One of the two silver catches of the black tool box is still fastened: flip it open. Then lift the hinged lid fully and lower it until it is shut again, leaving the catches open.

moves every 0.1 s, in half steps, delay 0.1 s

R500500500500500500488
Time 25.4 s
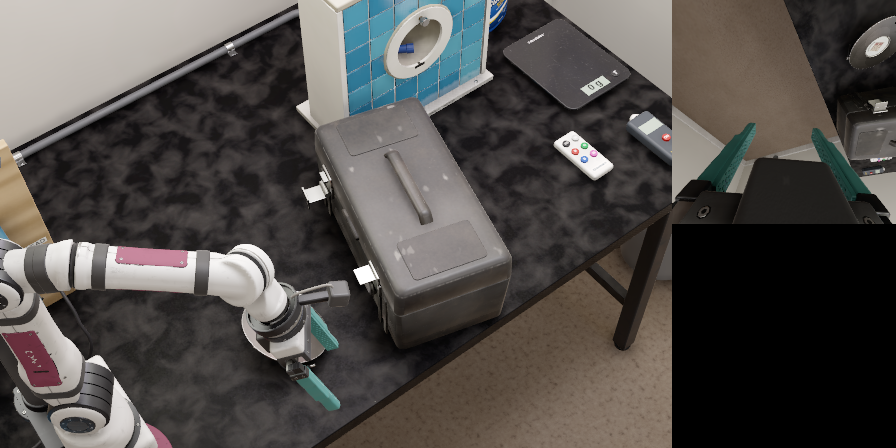C553 R480800417536593498498503600080

R500502507490488499500
R500508521477470497476
R500514539460444495500
R501518555446422494488
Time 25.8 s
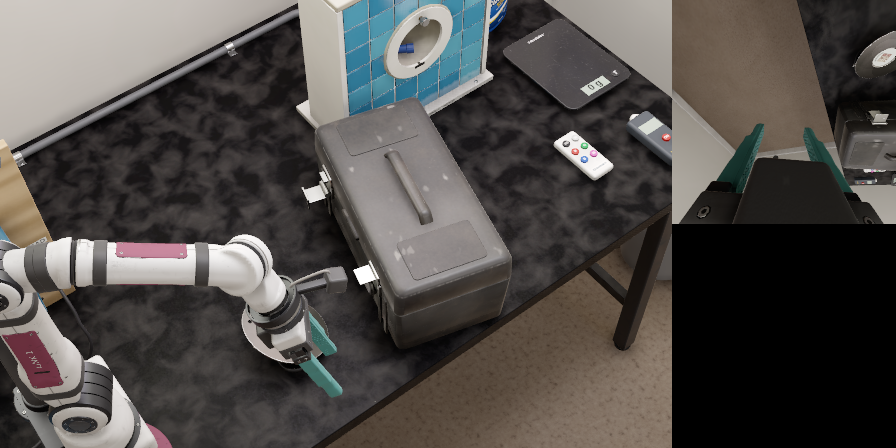C553 R480802421538592491477519595056

R503522565438408492500
R503524570435402491488
R502526572435402491500
R503530574437402490489
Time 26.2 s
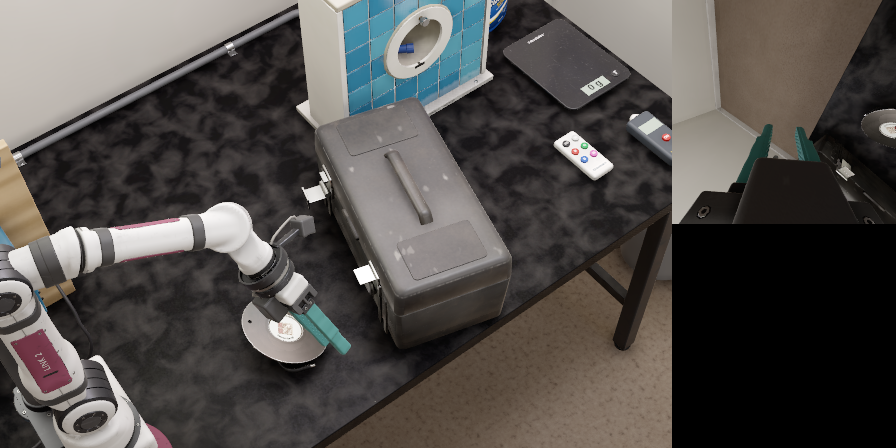C553 R481806434551584480433553552032

R503534577437402490500
R502536580437402490488
R502540584435402491500
R500544588435402491492
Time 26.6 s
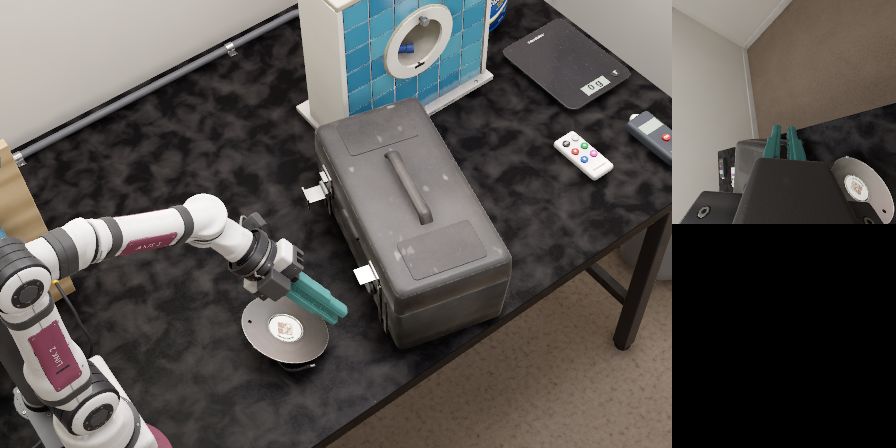C553 R482813450569571486429564471008

R499550591435402491500
R496556594435402491500
R495564600436400493500
R493570601439400494500
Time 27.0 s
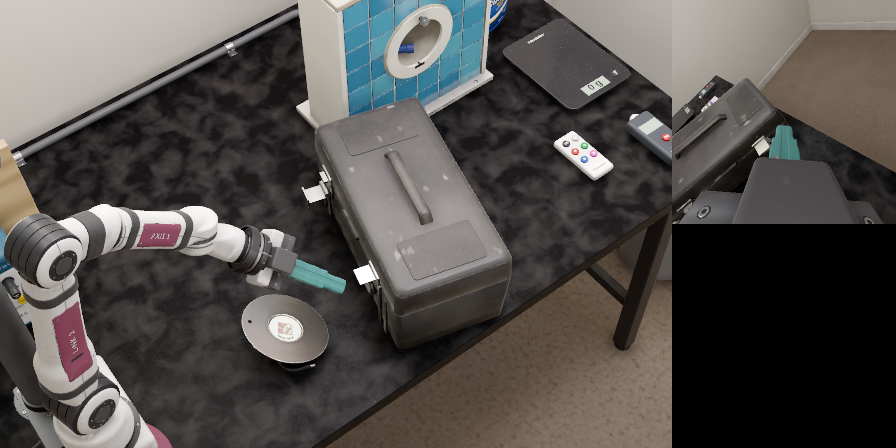C553 R482824469577564505477535409000

R492564587448412493500
R494550566460434495500
R495530540478460499500
R498512517491482501500
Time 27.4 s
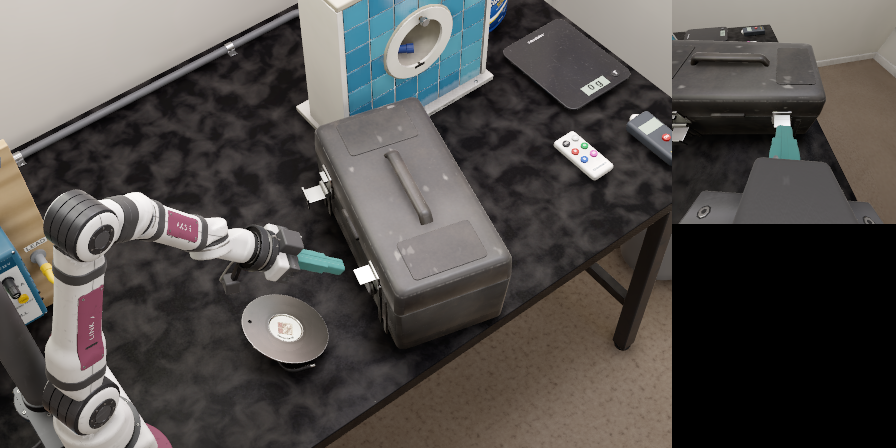C553 R481836486570567524532501405000

hold
hold
R503502498
R517512497
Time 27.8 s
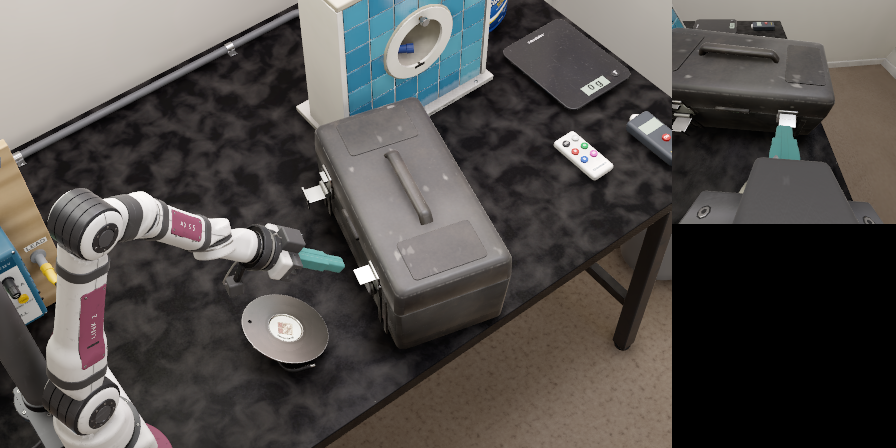C553 R481837487570567525535500406000

R530524497
R539532503502500499500
R537530509
R523524508
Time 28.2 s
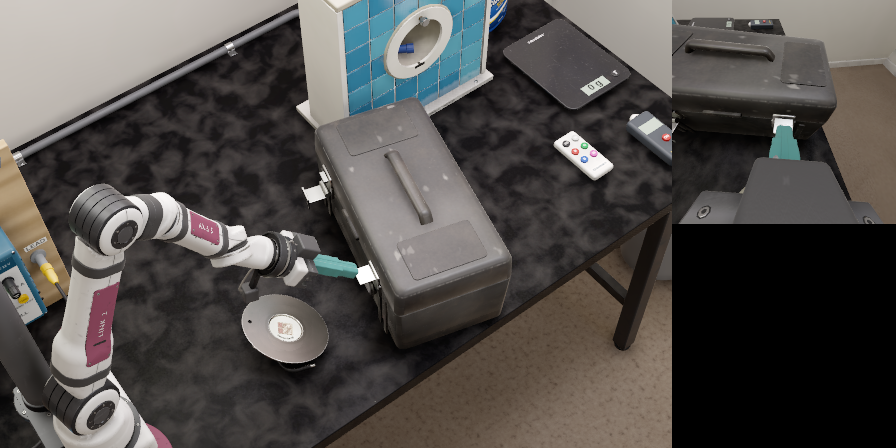C553 R488842487570567526535500406000

R505518501
R492514498
R485514495
R483520494
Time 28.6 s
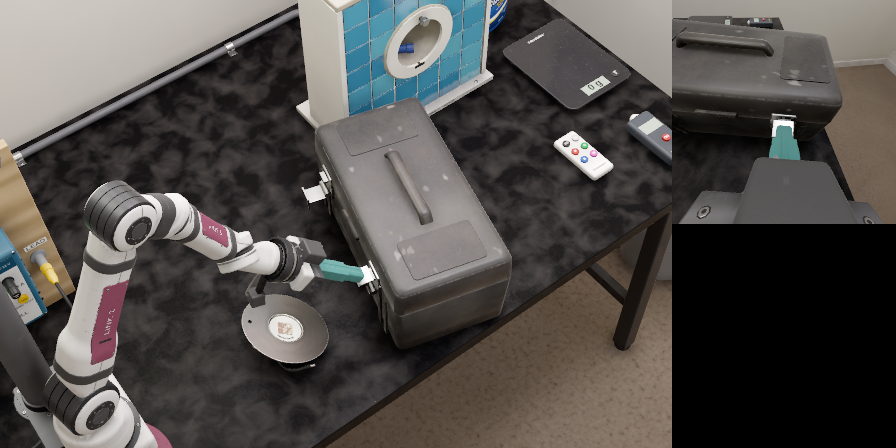C553 R488845487570567526535500406000

R483526494
R483532494
R483536494
R485540495
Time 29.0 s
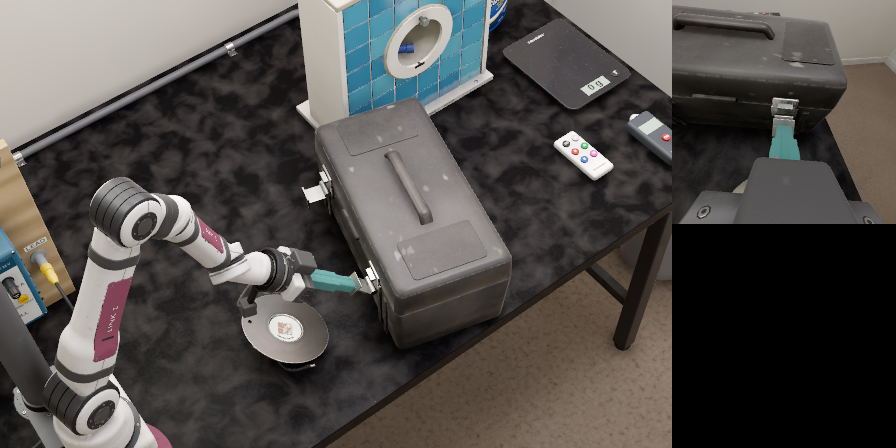C553 R484852486570567526535500406000

R490540494
R497538499
R500532500500500500524
R497512499
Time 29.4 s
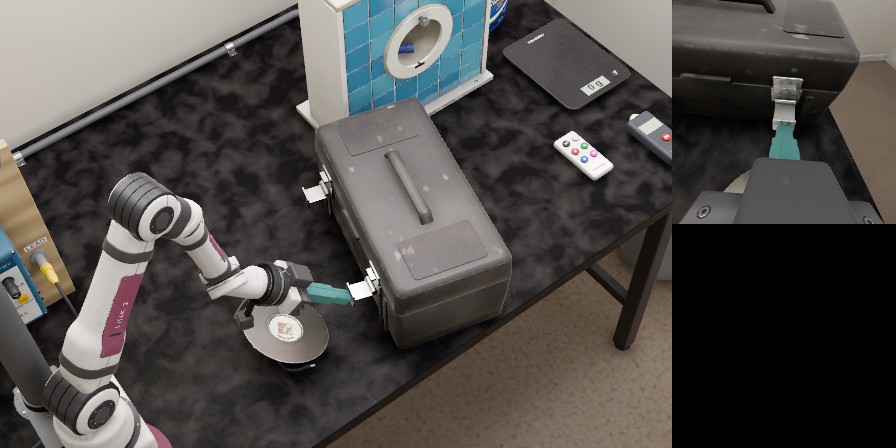C553 R483859485570566526535500406000

R489488497500500500540
R482462505502500496540
R478444522504500491540
R478442550503500489540
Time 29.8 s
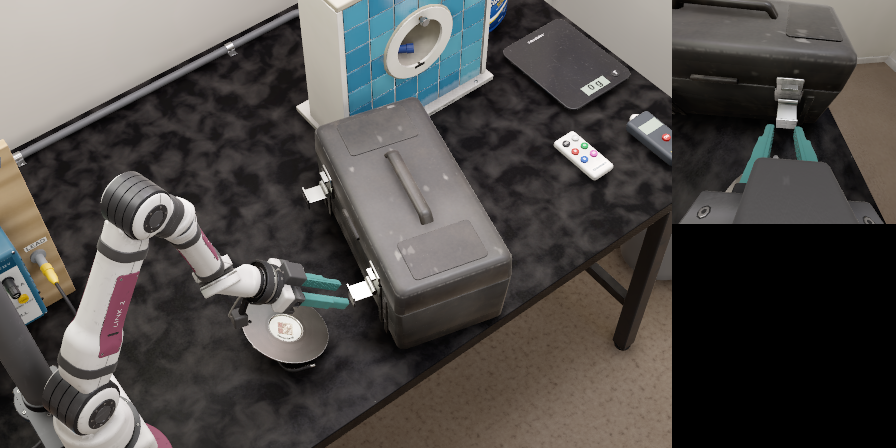C553 R480855486571565527535501406035

R481448575505500488538
R485464594505500488500
R488478597505500488500
R493492580506500490500
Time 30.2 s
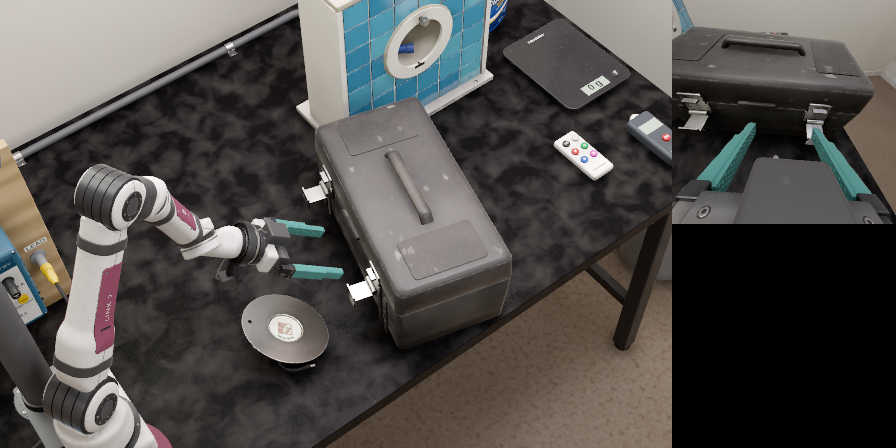C553 R477845502577558528534500406080

R497500559504498491500
R500502532
hold
hold
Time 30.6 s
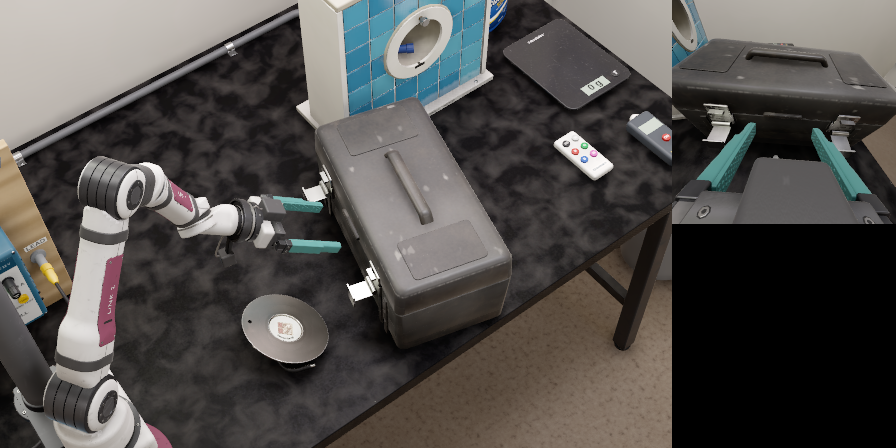C553 R476845512580553529534500406080

hold
R512504505505500488500
R523508508509500479500
R525510511512500472500
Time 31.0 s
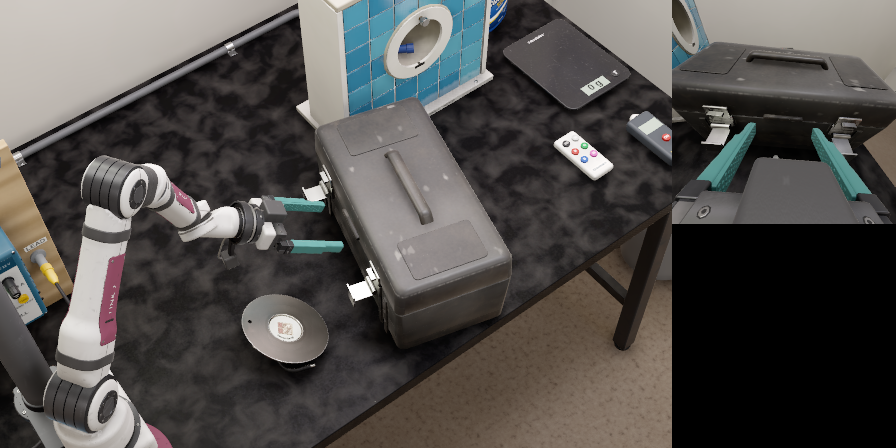C553 R478846513582548530534500406080

R525510511512498472500
R525508511513498470500
R527506510513500470500
R521504509509500479500
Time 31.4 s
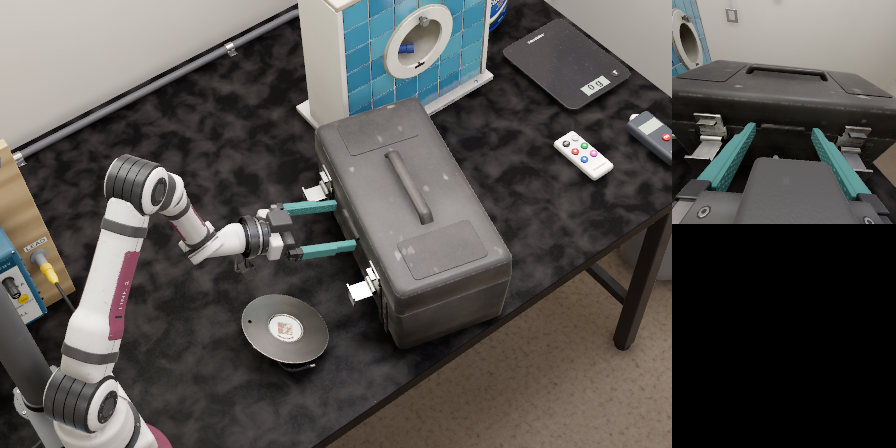C553 R484848515591525534535500406080

R515502505504500491500
hold
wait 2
R500500500500500500478
hold
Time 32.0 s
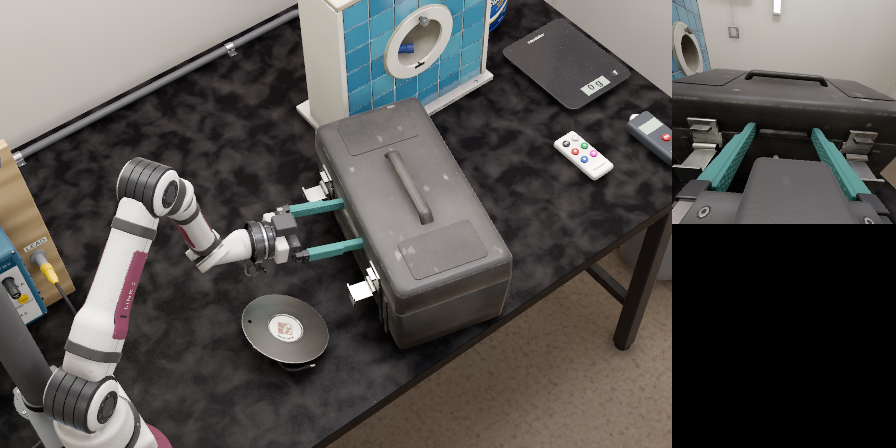C553 R486848516592521534535501406080

hold
hold
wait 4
R502488499
R503472501
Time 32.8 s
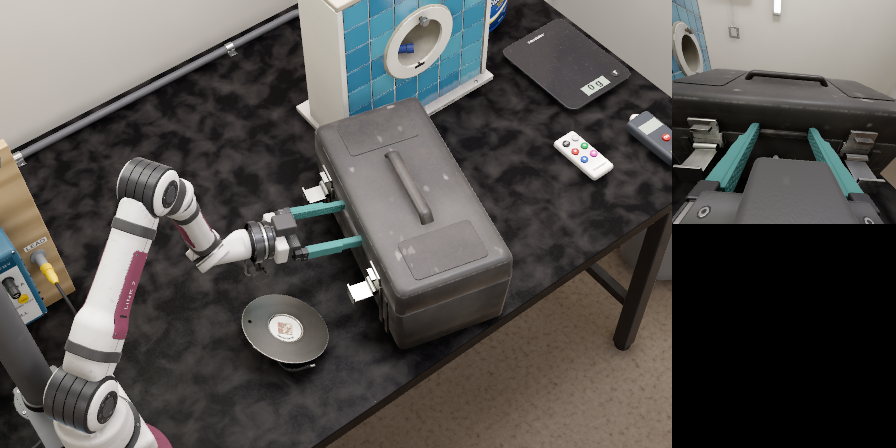C553 R486848516592521534535501406070

R505448501501500497500
R511430503
R520414507502500496500
R529402511
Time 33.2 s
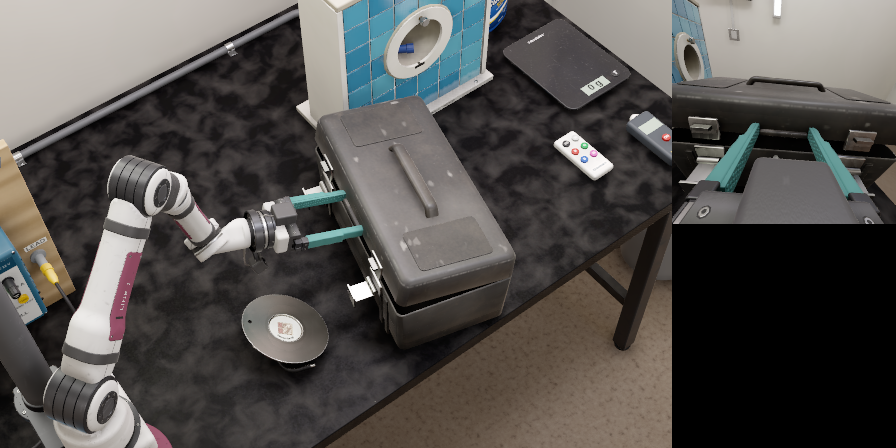C553 R487839516591522534535500406070

R544396516504500495500
R555396519503500494500
R565402525
R571410528504500495500
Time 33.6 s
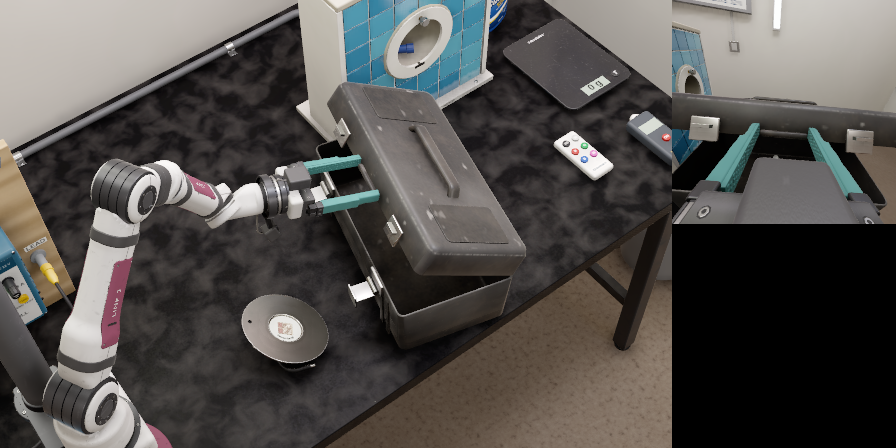C553 R497816520592520535535500406070

R581422532
R589430534503502494500
R594444536503500494500
R598456538505500493500
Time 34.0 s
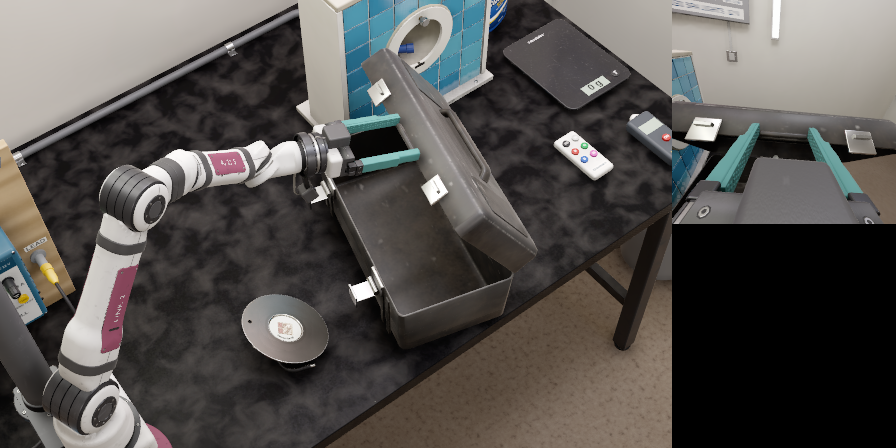C553 R513802526592519534535500406070

R600470537
R597482537503500494500
R592494535
R583502533502500496500
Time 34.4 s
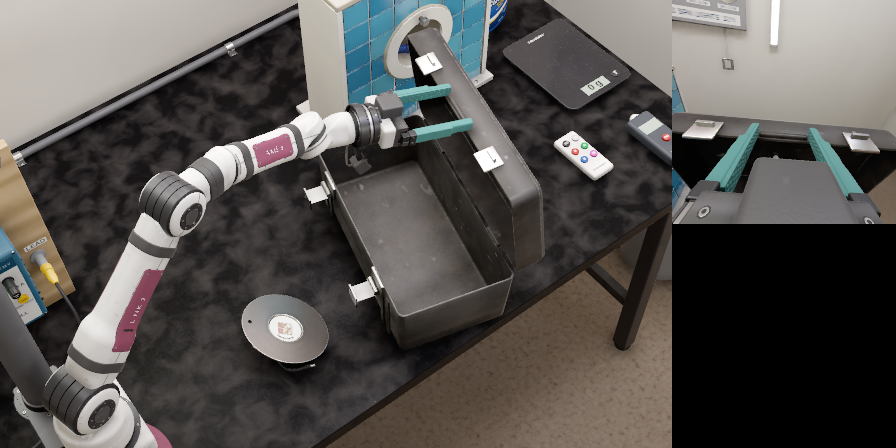C553 R533796534592517534535500406070

R569508527502500496500
R553510520
R536508514
R523506508
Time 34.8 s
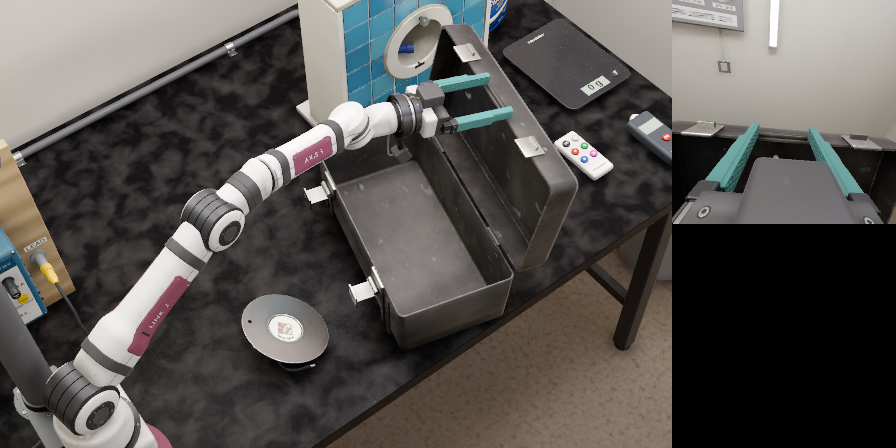C553 R548797539593515535535500406070

R512504505
hold
hold
R492498498
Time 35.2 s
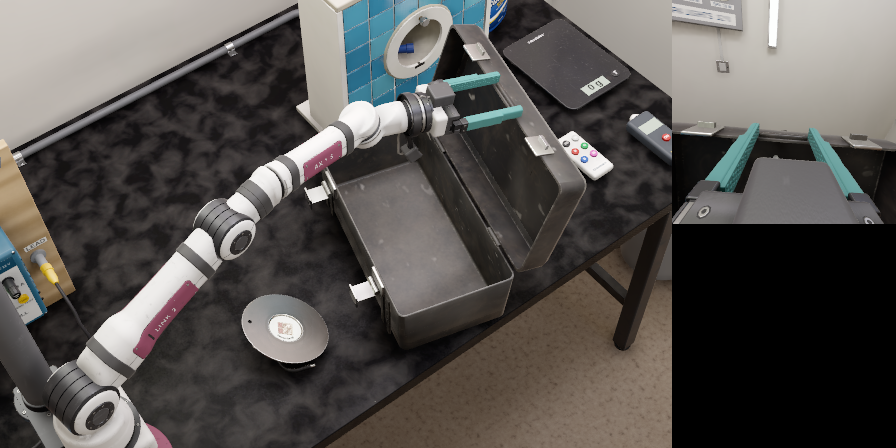C553 R551798540593515535535500406070

R478494494
R456488484
R435488475
R412492467499500503500
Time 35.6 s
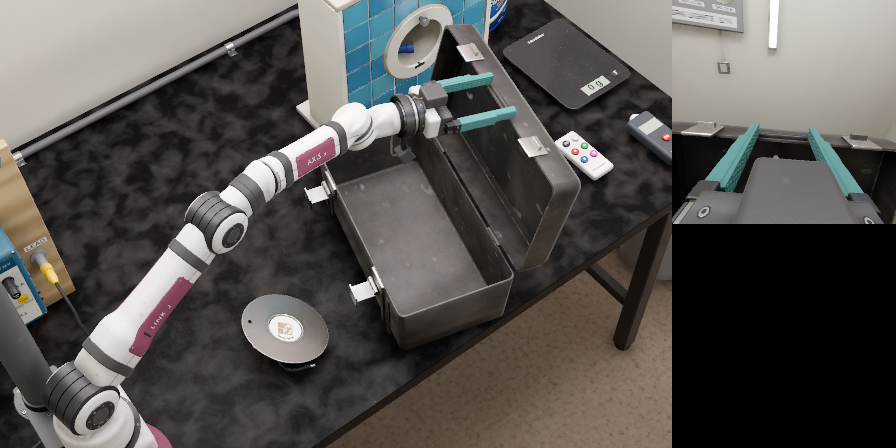C553 R547796538593514535535500406070

R399500461
R394512459500500504500
R394526459
R397540460499500505500
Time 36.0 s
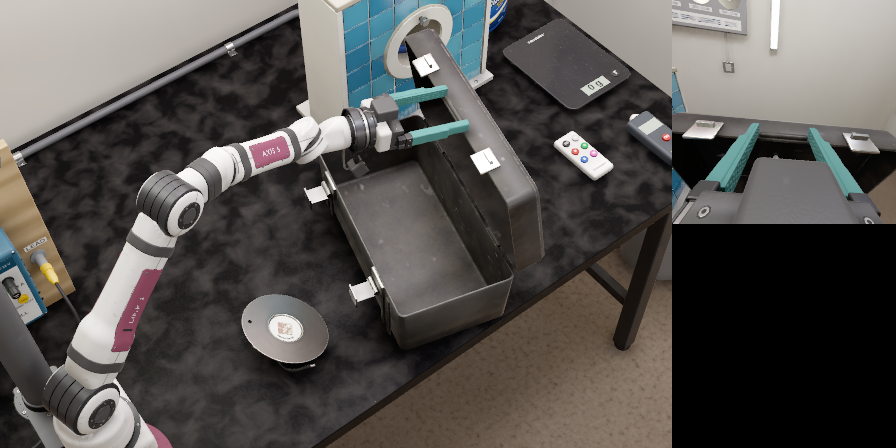C553 R527796531593514535535500406069

R403552463
R411564466497500506500
R418576469498500508500
R426590471
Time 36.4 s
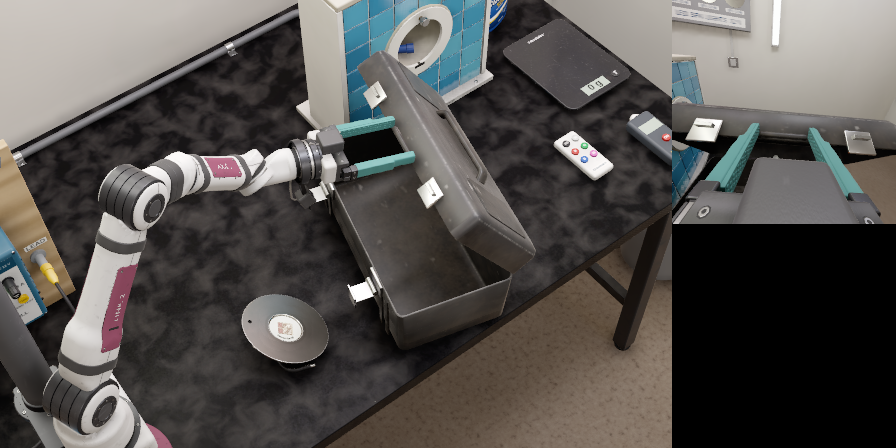C553 R506806523592515535535500406070

R436598477
R450602480497502506500
R463600484
R475590489499500505500
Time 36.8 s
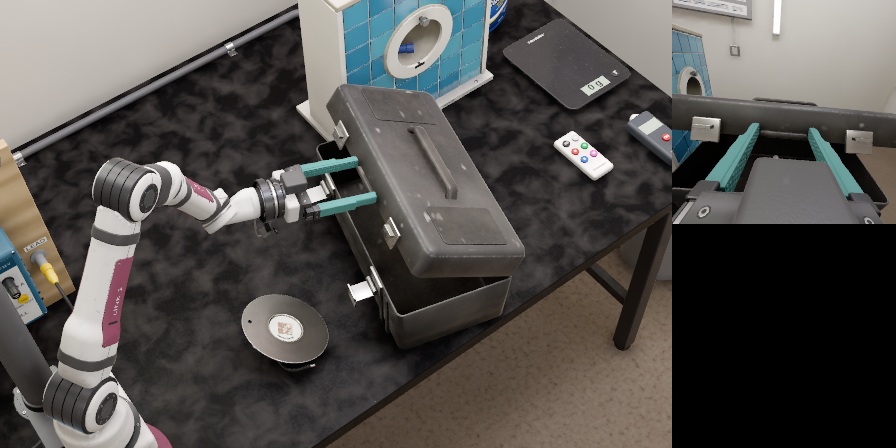C553 R491824518592518534535500406070

R484580493
R491562496
R494546497
R499532498499500503500
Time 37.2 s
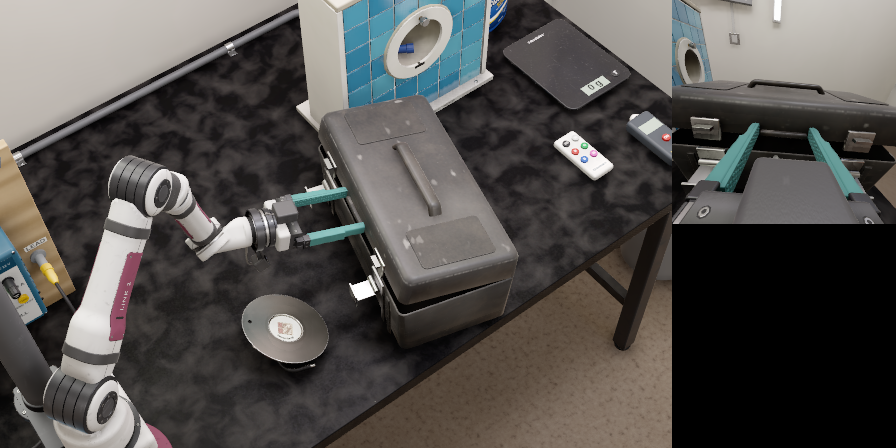C553 R487840517592519534535500406070

R499522498
R500514500
R500510500
R500506500
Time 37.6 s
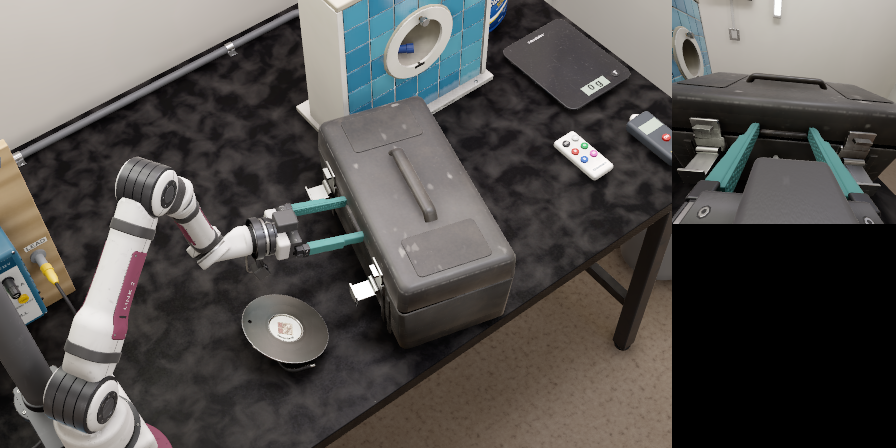C553 R487846516592520534535500406070

R500504500
R500504500
R500504500
R500504500
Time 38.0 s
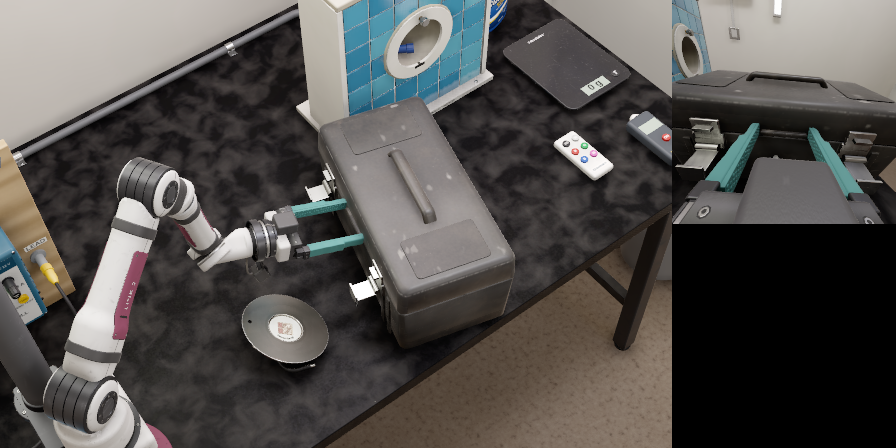C553 R487847516592520534535500406070

R500504500
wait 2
R499504498500500500510
R496504498
R490504494
